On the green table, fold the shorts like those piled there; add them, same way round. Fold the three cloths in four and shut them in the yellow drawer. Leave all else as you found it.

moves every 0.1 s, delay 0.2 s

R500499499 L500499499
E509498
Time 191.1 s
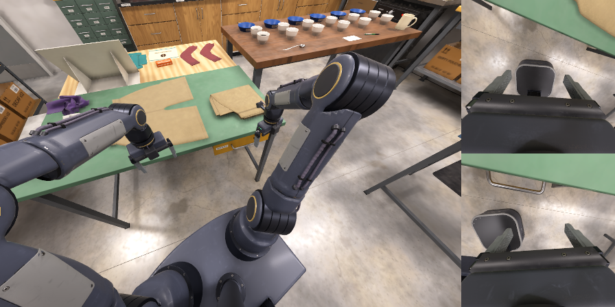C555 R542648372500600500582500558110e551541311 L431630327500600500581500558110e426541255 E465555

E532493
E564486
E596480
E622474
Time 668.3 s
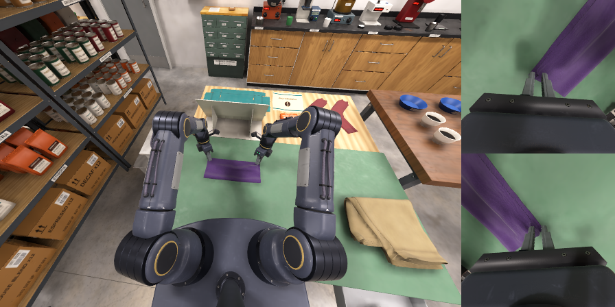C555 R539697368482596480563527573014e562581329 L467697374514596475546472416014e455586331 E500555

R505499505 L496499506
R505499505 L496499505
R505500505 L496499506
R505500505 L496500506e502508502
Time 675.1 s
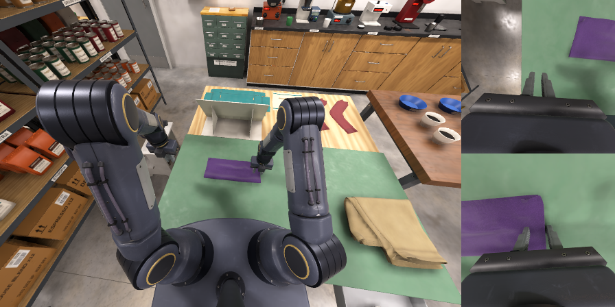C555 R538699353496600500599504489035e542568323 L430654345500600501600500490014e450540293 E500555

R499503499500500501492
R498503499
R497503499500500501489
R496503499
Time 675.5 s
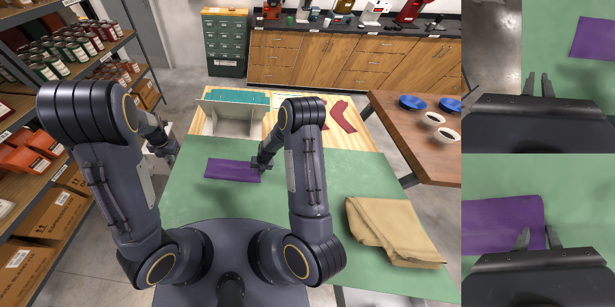C555 R538699353495600501599505490028e543568323 L430654345500600501600500490014e450540293 E500555

R497502499500500501496
R496503499
R498503499500500501496
R497503499
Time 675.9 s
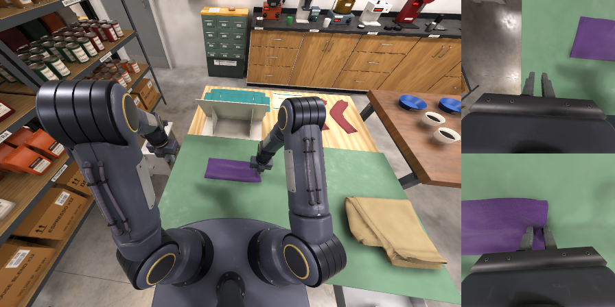C555 R537699353494600501599506490021e543568323 L430654345500600501600500490014e450540293 E500555

R498503499
hold
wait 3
R498502499500499501496
hold
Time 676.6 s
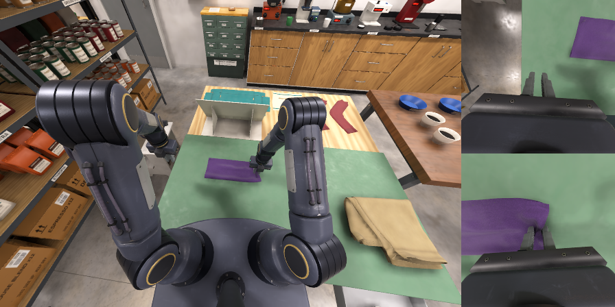C555 R536699353493600501599507490017e543568323 L430654345500600501600500490014e450540293 E500555

R498502499501500502492
R497502499501500503500
R497502499500500503491
R498501499500500502500
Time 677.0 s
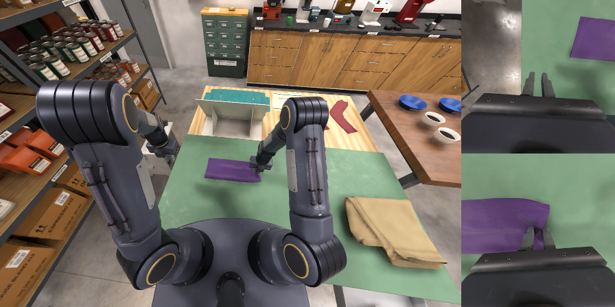C555 R536699353492600501599509490011e544568323 L430654345500600501600500490014e450540293 E500555

R497502499500500502495
R497501499500500502495
R498501499500500502500
R499502500
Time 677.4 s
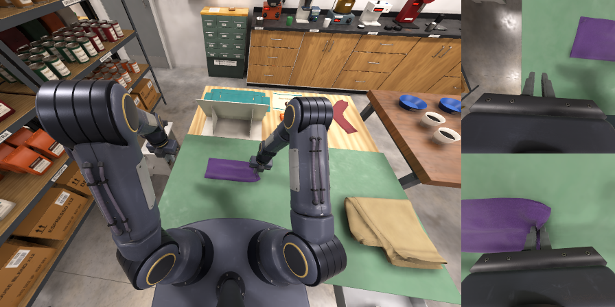C555 R535699353489599501599511490006e547568323 L430654345500600501600500490014e450540292 E500555

hold
hold
R500501499
hold
R500502499
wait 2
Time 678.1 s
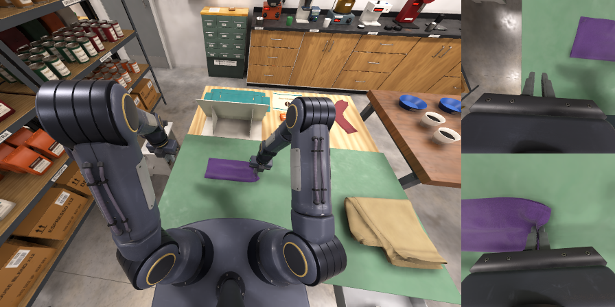C555 R535699354487599501599513490003e549568323 L430654345500600501600500490014e450540292 E500555

R500500499
hold
R500500499
hold
R500497499
R499494499
R499492499
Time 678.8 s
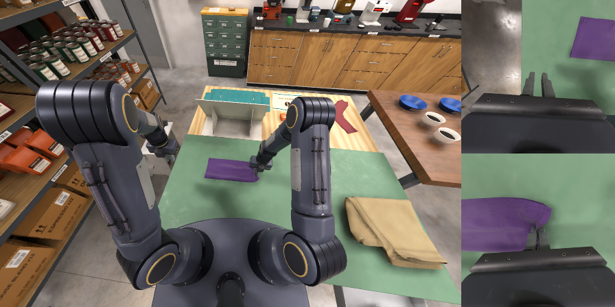C555 R535698353487599501599513490003e549568323 L430654345500600500600500490014e450540292 E500555

R499491500
R497488500501500498500
R495485500500500497500
R495484499499500496500
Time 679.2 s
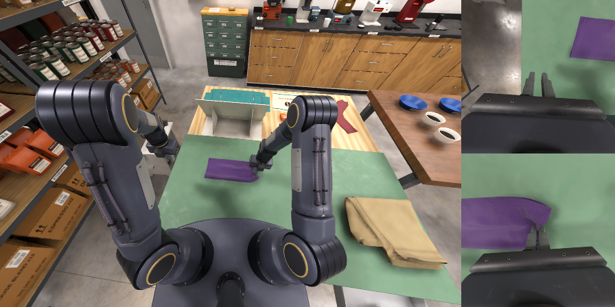C555 R534696353487599501599513490003e548566321 L430654345500600500600500490014e450540292 E500555

R495483500500500495500
R495483500500500496500
R495484499500500496500
R495484499499500496500
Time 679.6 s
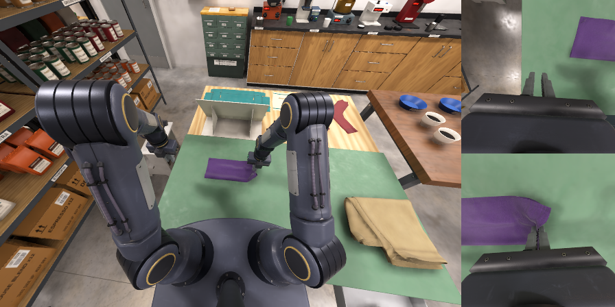C555 R532688354494600501599506490003e539559316 L430654345500600500600500490014e450540292 E500555

R495485499499500496500
R498490500500500497500
hold
hold
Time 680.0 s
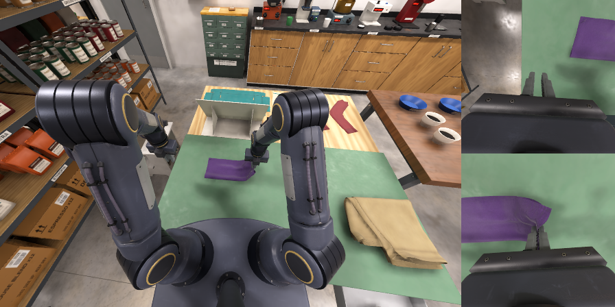C555 R530682354499600500599501490003e534557312 L430654345500600500600500490014e450540292 E500555

hold
hold
R500499499
R498495499
R492485500
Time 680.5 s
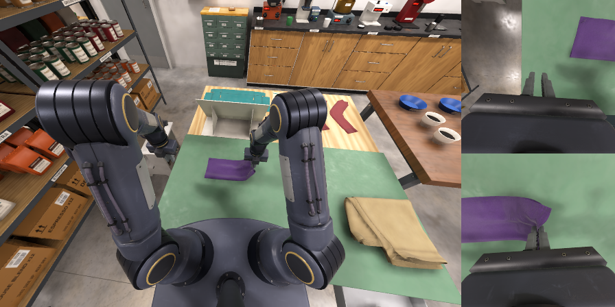C555 R530681354500600500599500490003e534556311 L430654345500600500600500490014e450540292 E500555

R487476500
R485473500
R486474500
R486473500
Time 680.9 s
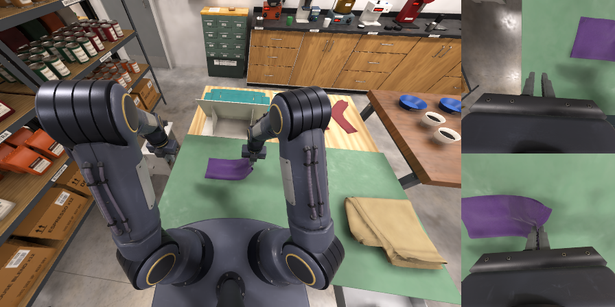C555 R525674354500600500600500490003e532553308 L430654345500600501600500490014e450540292 E500555

R486473500
R486474500
R486473500
R488473499
